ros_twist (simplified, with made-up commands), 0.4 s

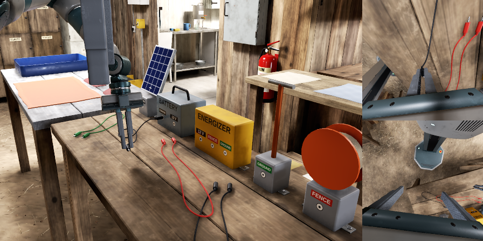R 355 -65 417, 0 0 -100, 0 100 0, 128. L 365 438 62, 7 -34 -94, 98 19 0, 12. Base. Camera 398 -544 505, 13 93 -35, 99 -14 0

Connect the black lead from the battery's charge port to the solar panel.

right_twist: {linear: {x: 0.002, y: -0.001, z: -0.001}, angular: {x: 0.00, y: 0.00, z: 0.00}}
right_gripper: {position: 0.128}
left_twist: {linear: {x: 0.000, y: 0.215, z: 0.024}, angular: {x: 0.01, y: 0.00, z: 0.90}}
left_gripper: {position: 0.000}
cmd_vel: {linear: {x: 0.000, y: 0.000}, angular: {z: 0.000}}
